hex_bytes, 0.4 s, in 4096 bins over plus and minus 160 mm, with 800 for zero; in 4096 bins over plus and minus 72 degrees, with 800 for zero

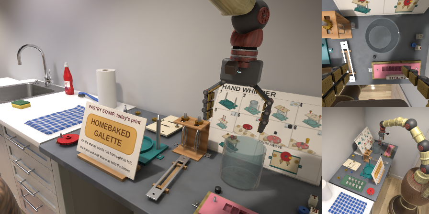R 205 229 526, -2 100 -1, 82 1 -57, 132. Base. Camera 448, 1 33 95, 100 -3 0

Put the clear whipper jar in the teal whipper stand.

B3F913AB6800800800000800800800
